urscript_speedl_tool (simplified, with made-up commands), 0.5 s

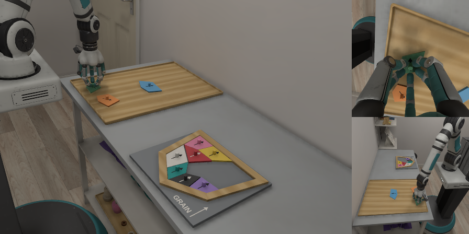R -323 606 1281, 0 100 -1, 100 0 -6, 24, tips 0 -20 146, 20 -6 146, 12 16 147, -12 16 147, -20 -6 146. Base. Camera 641, 3 51 86, 100 -6 0

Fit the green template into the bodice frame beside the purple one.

speedl(in_tool([0.000, 0.000, 0.013, 0.00, 0.00, 0.00]), a=5)
rq_move(216)
set_thumb([0.000, 0.002, 0.001])
set_index([0.000, 0.000, 0.000])
set_middle([-0.002, -0.001, 0.001])
set_ring([0.000, 0.000, 0.000])
set_little([0.000, 0.000, 0.000])
set_base([0.000, 0.000, 0.000])
